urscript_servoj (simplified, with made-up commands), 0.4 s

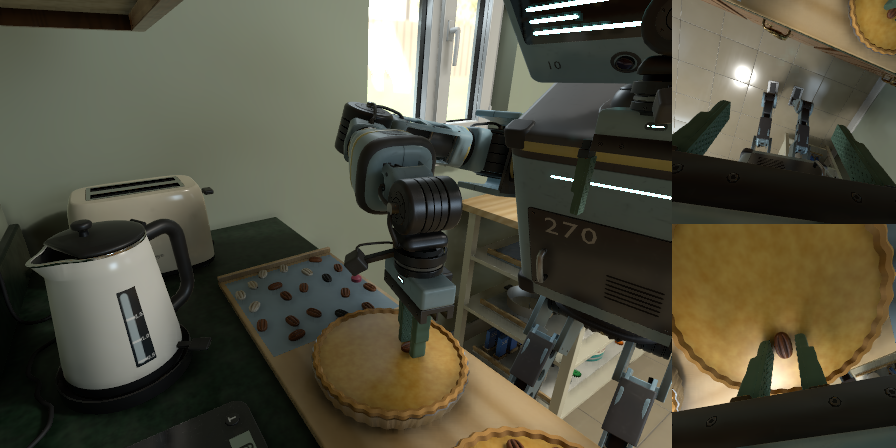R joints 129 24 -105 93 102 -81 89, 514 -93 52, 0 -1 -100, -38 -93 1, 25. L joints 145 28 -81 115 -56 99 -88, 339 82 251, 0 0 -100, 0 -100 0, 110. Torso joints 420. Base. Camera 875 185 413, -58 -73 -37, -78 63 -1
right: servoj([2.2567, 0.4104, -1.8393, 1.6294, 1.7848, -1.4057, 1.5565])
right: rq_move(198)
left: servoj([2.5300, 0.4954, -1.4056, 2.0137, -0.9774, 1.7231, -1.5370])
left: rq_move(0)
set_torso([0.420])
set_base([0.000, 0.000, 0.0000])

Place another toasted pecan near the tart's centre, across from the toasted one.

right: servoj([2.2920, 0.5013, -1.8360, 1.6433, 1.8124, -1.4452, 1.4610])
left: servoj([2.5272, 0.4939, -1.4077, 2.0136, -0.9795, 1.7214, -1.5371])
set_torso([0.421])
